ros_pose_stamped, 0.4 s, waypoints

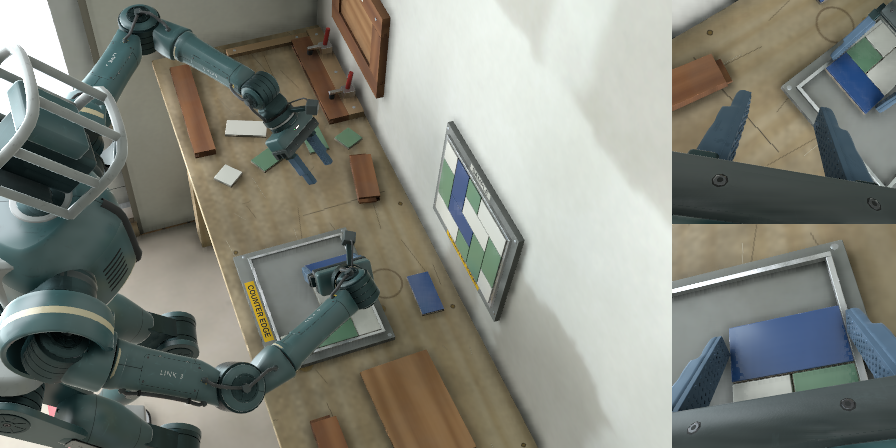R 527 83 33, -17 74 -65, 97 23 0, 98. L 517 248 155, 52 -40 -75, -61 -79 0, 54. Base. Camera 382 -977 1562, 9 60 -79, 99 -12 2
right_pose: {position: {x: 0.5269, y: 0.0833, z: 0.0332}, orientation: {x: -0.565, y: -0.712, z: -0.260, w: 0.325}}
right_gripper: {position: 0.0981}
left_pose: {position: {x: 0.5172, y: 0.2482, z: 0.1550}, orientation: {x: 0.886, y: -0.300, z: 0.334, w: 0.114}}
left_gripper: {position: 0.0541}
base: {forward: 0.0000, left: 0.0000, turn_left: 0.000}

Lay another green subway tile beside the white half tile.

right_pose: {position: {x: 0.5273, y: 0.0836, z: 0.0332}, orientation: {x: -0.567, y: -0.714, z: -0.258, w: 0.322}}
right_gripper: {position: 0.1100}
left_pose: {position: {x: 0.5171, y: 0.2481, z: 0.1550}, orientation: {x: 0.886, y: -0.300, z: 0.334, w: 0.114}}
left_gripper: {position: 0.0941}
base: {forward: 0.0000, left: 0.0001, turn_left: 0.000}
